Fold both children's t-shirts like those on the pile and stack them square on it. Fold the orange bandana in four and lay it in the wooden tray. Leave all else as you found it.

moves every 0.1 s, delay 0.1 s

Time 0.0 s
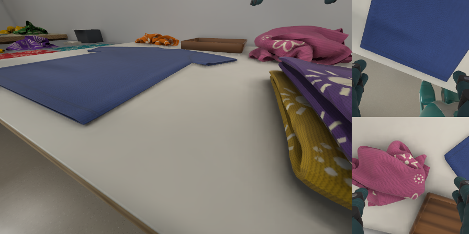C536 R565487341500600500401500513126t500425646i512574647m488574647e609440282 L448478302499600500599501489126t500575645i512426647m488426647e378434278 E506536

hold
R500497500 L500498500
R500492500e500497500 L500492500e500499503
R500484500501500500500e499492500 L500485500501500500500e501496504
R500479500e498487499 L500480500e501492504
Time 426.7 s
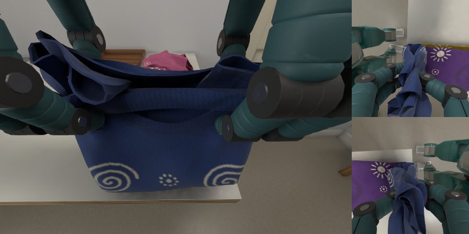C545 R513519269500599489500489401003t500491643i512511645m488511645e583438280 L482519268500599489501511599003t500509643i512490645m488489646e413432278 E500545

R500513519490500501500 L499514520491500500500
R500512523491500500500 L499513523491500500500
R500512525491500500500 L499512525491500500500
R500513525490500500500 L500513525490500499500
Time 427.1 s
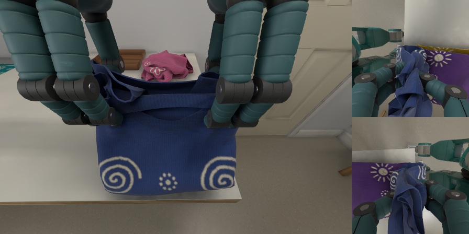C545 R513525276500597476500476403003t500491643i512511645m488511645e583445282 L482524275500597476500524597002t500509643i512490645m488489646e413439280 E500545

R500513524490500500500 L500514524490500500500e510518508
R500514523491500500500 L499515523491500500500
R500515522492500500500 L500515522492500500500
R500516520492500499500 L500516520492500500500
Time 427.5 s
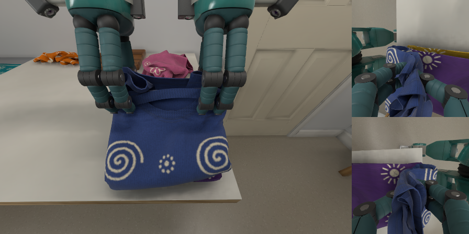C545 R513531287499592462500462408003t500491643i512511645m488511645e580454284 L482530286500592462501538592002t500509643i512490645m488489646e417448284 E500545

R501515519493500499500 L500515518493500500500
R501514517494500500500 L500515516494500500500
R500514515494500500500 L500514515494500500500
R500513513495500500500 L500513513495500500500
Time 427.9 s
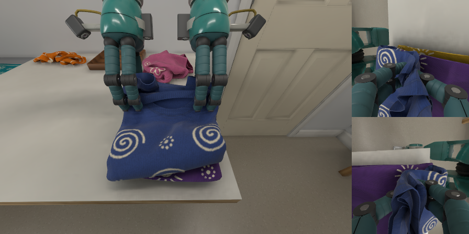C545 R513537295500587451500451413003t500491643i512511645m488511645e574462286 L483536294500587451501549587002t500509643i512490646m488489646e423457286 E500545

R501512511496500500500 L500512511496500501500
R501512510496500500500 L500511510497500501500
R500512509497500500500 L500511509497500500500
R500507505 L500507505
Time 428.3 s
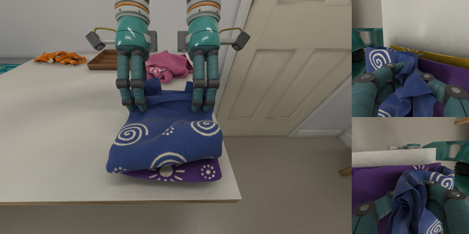C545 R514543300500583444500444417003t500491643i512511645m488511645e566471287 L483542299500583444500556583002t500509643i512489646m488489646e430466288 E500545

hold
R500500500500500500500
R500500500
hold
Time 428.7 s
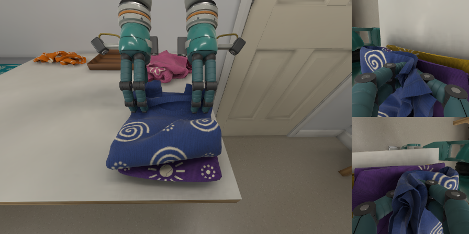C545 R513544301500582443500443418003t500491643i512511645m488511645e565471287 L483543300500582443500557582002t500509643i512489646m488489646e430466288 E500545

hold
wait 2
R500498500t500513494i500489496 L500498500t500488495i500511496m500512496
R500496499m500489496 L500497500t500489495i500510496m500511496
R500495499t500508496i500493497m500492497 L500496499t500493497i500507497m500508497
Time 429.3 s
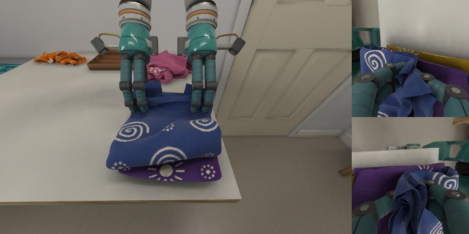C545 R513544301500582443500443418003t500491643i512511645m488511645e566471287 L483543300500582443500557582002t500509643i512489646m488489646e430466288 E500545

R500496499t500498500i500501499m500500499 L500496499t500502500i500500499m500500499
R500496500t500491502i500507501m500506501 L500496500t500510502i500493500m500493500
R500497500t500491502m500507501 L500496500t500509502i500494501m500494500
R500498500t500487502i500510501m500512501 Lt500513502i500489501m500489500
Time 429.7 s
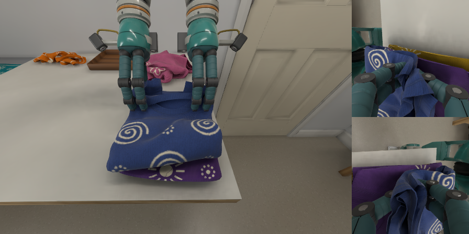C545 R513542301500582443500443418012t500486644i512514646m488514646e566469287 L483541300500582443500557582011t500514644i512486646m488486646e430465288 E500545

R500498500t500493501i500505501m500506501 L500498500t500507501i500494501m500495501
Rt500494500i500506500m500506500 Lt500506500i500493500m500494500
R500499502t500498500 L500499502i500497500
R500500505501500500500 L500500506501500500500
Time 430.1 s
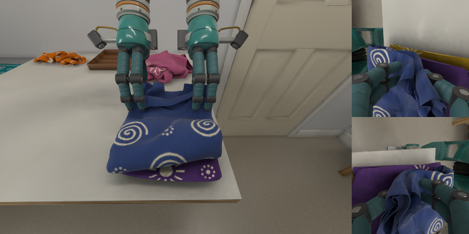C545 R514541301500582443500443418028t500477646i512521647m488522647e566469287 L483541300500583443500557583027t500523646i512479647m488479647e429465288 E500545

R500500509502500500500 L500500509502500500500i500499500m500499500
R500500513502500500500 L499500513502500500500
R500500515502500500500 L499500515502500500500
R500500516502500500500 L500500516502500500500
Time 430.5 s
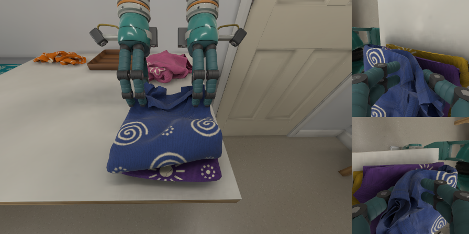C545 R514541305500583445500445417031t500475646i512524647m488524646e564469287 L483540304500584445500555584031t500525645i512477647m488477646e431465288 E500545

R500500516502500500500i500499500m500499500 L500499516502500500500
R499500515503500500500 L500499515503500500500t500499500
R499500514505500500500t500501500 L500500514504500500500
R500500514506500500500 L500500514505500501500t500496499i500504499m500503499
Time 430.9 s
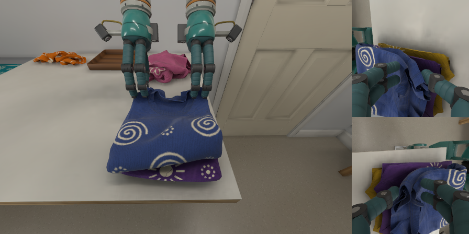C545 R514541312499585448500448415031t500475646i512523647m488523646e560470287 L483540311500585448500552585031t500525645i512477647m488477646e435466288 E500545

R500500515506500500500 L500500514506500501500t500491497i500507498m500507498
R500501514505500500500t500504499i500497500m500497500 L500500514506500500500t500487496i500511497m500510497
R500501513505500500500t500501500i500498500m500498500 L499501514506500500500t500488497i500510498m500509498
R500500512506500500500t500504499i500497499m500497499 L499501512506501500500t500506503i500496502m500497502
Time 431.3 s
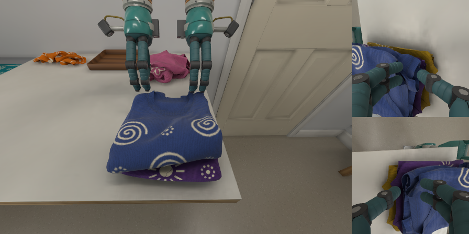C545 R514541318500589455500455411029t500477645i512522647m488522646e557469287 L483541317500589455500545589017t500517643i512483645m488482645e437465288 E500545

R499499511507500500500t500499500i500500501m500500501 L500499511506501500500
R500498509507500500500i500501500m500501500 L500498509507500500500t500510503
R500498506505500500500i500501500m500501500 L500498506506500500500m500497501
Li500499500
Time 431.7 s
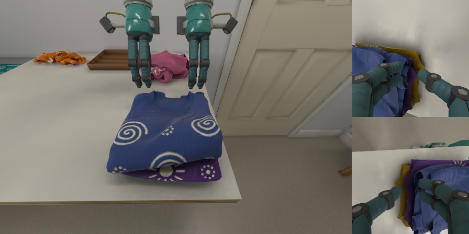C545 R514541323500593464500464407026t500478645i512521647m488521647e558467287 L483541322500593464501536593024t500521645i512480647m488480646e437463288 E500545

hold
L500500500
hold
hold
R499488498504500500500t500499500i500501500m500501500 L501488496504500500500t500501500i500498500m500498500
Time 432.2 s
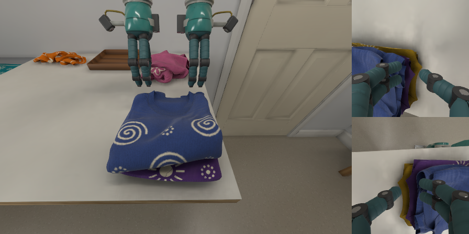C545 R514541324500594465500465406027t500477645i512521646m488521646e558467287 L483540323500594466501534594026t500522645i512479647m488479647e436463288 E500545

R499478496507500500500t500498500i500503500m500502500 L502478490507500500500t500503500i500497500m500496500
R499478492509500500500 L503478485508499500500m500497500
R500486486508500500500t500497500i500503500m500503500 L502486479507499500500t500503500i500497500m500497500
R500490478508500500500 L501490473507500500500
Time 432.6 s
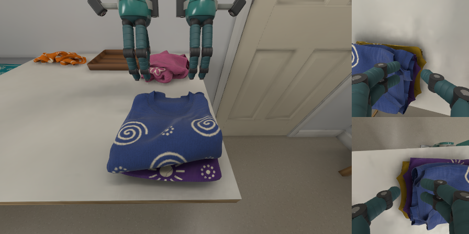C545 R513534321500597476500476403031t500476645i512524646m488523646e565459287 L484533318500597476500524597031t500525645i512477647m488476647e430454287 E500545

R500492470508500500500t500497500i500503500m500503500 L501492467508500499500t500503500i500497500m500497500
R501494458508500500500 L502494458508500499500t500502500
R501495450508500500500t500498500i500502500m500503500 L502495452508500500500t500502500i500498500m500498500
R501498448507500500500 L502498451507500500500
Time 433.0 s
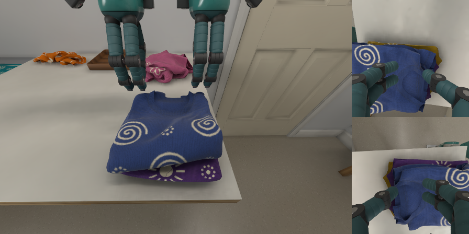C545 R513530304500600491499491400037t500472645i512527646m488526646e579447284 L484529300500600491500509600037t500528646i512474647m488474647e418442283 E500545

R501502450505500500500 L501502452505500500500m500499500
R501508456503500500500 L501507457503500500500
R500512464 L500512465e505497501
R500517479500500500500 L500518479
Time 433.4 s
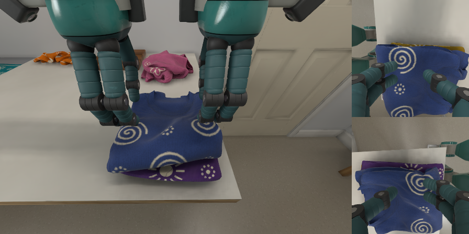C545 R513533285500600497499497400039t500472645i512527646m488528646e581445283 L484532281500600497500503600038t500528646i512473647m488473647e417438281 E500545

R500521492e495509503 L500521492
R500524498 L500524498
R500524500 L500524500
R500516499 L499516499
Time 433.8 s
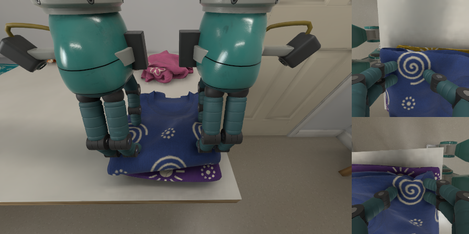C545 R513542282500600497499497400039t500472645i512527646m488528646e580448283 L484541279500600497500503600038t500528646i512473647m488473647e419442283 E500545

R500505500 L500505500
R500501500
hold
Lt500501500i500499500
Rt500499501m500500501
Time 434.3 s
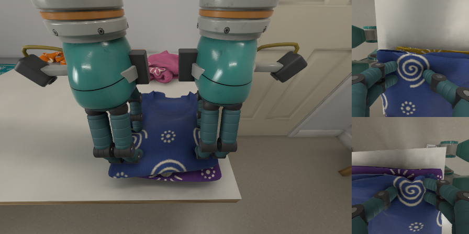C545 R513544282500600497499497400038t500472645i512527646m488527646e579451284 L484544279500600496500504600038t500528645i512473647m488473647e420445284 E500545

hold
hold
R501488501 L500487501
R501476501 L499475501
R501473501501499500500 L499473501501501500500
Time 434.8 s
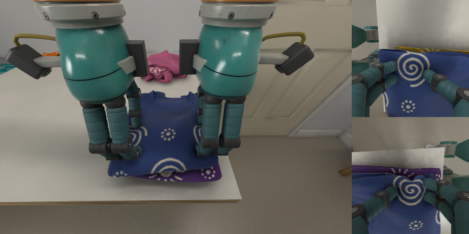C545 R513541282500600497499497400039t500471646i512527646m488528647e579450284 L484540279500600497500503600039t500529645i512473647m488473647e419444283 E500545

R501477501501497500500 L499478501501502500500
R502482504502494499500t500500499 L499482504502505501500
R502485507503492499500 L497486507503509501500
R502487510503490499500 L497487511503511501500
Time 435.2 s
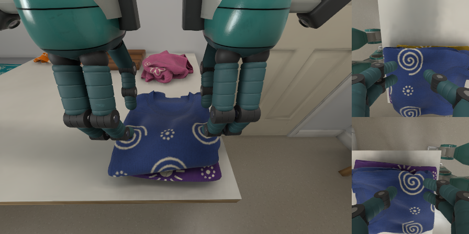C545 R514531284501600499506499400039t500471646i512527646m488528647e582443282 L483530280500600500506501600039t500529645i512472647m488473647e417437281 E500545

R502487514503488499500 L496487515503512502500
R502487518504487499500 L495487520504512502500
R502487522505487499500e501490497 L494488525505513501500e495492495
R502487527505486499500e501491497 L493488530505514501500e495493496
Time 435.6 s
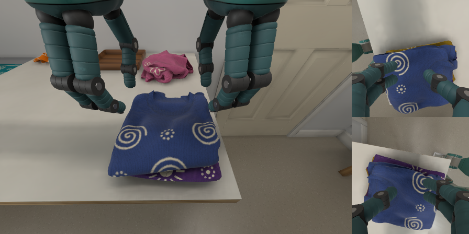C545 R515525291502600505524505403039t500471645i512527646m488528647e583440281 L481525288498600505524495597039t500529645i512472647m488473647e415434279 E500545

R502488531505486499500 L493489534505514502500
R503489534505485499500 L493490537505515502500
R503491536506484498500 L492491540506516502500
R502493537506483498500 L492493540506517502500
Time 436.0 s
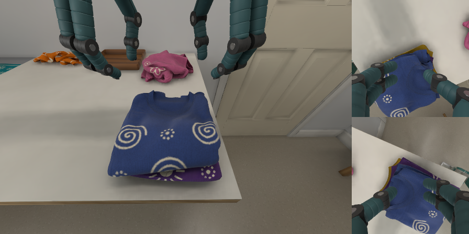C545 R516519307502599515548512413039t500471645i512527646m488528647e583437280 L478519306498599514548488587039t500529645i512472647m488473647e412433278 E500545

R501494536506483498500 L492494538506517502500
R500495534506483497500 L493495536506517503500
R500496532506483496500 L494496534506517504500e504501502
R499497531506484495500 L495497532506517506500
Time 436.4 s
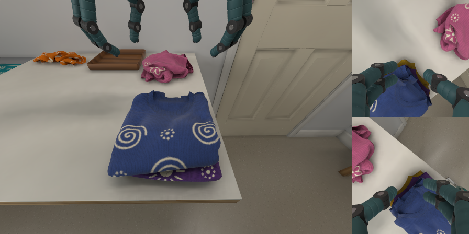C545 R517517321501597522567516428039t500471645i512527646m488528647e583439280 L475517321499598522567484573039t500529645i512472647m488473647e412434278 E500545

R499498530506484494500 L496497532506516506500
R500498530506484494500e490500502 L496499531506516506500
R500498529506485495500 L495498529506515506500
R499498528506485495500 L496497528506515506500
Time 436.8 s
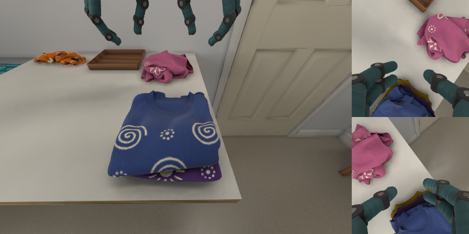C545 R517516334503595531584514447039t500471645i512527646m488528647e578440282 L474516335497595531584485552039t500529645i512472647m488473647e415436279 E500545

R499500526505486495500 L496499527505514506500
R500499526505487495500 L496499526505513506500
R500498524505487495500 L497499524505513505500
R500499522505488495500 L498499522505512505500
